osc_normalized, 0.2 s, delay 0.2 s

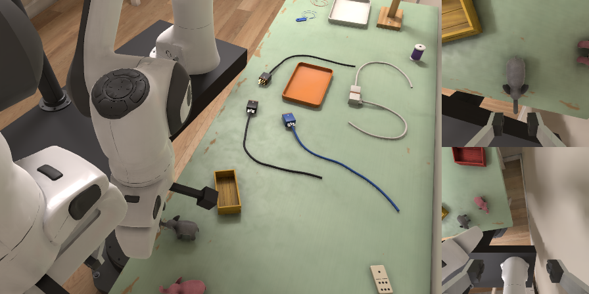R 426 -363 250, 0 0 -100, 0 -100 0, 80. L 356 -167 64, 0 0 -100, 44 -90 0, 30. Camera 634 -372 610, -37 55 -75, 84 54 -2

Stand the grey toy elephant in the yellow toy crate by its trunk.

[0.000, 0.000, 0.000, 0.000, 0.000, 0.000, -1.00, -0.001, -0.001, -0.042, 0.000, 0.000, 0.000, 0.26]
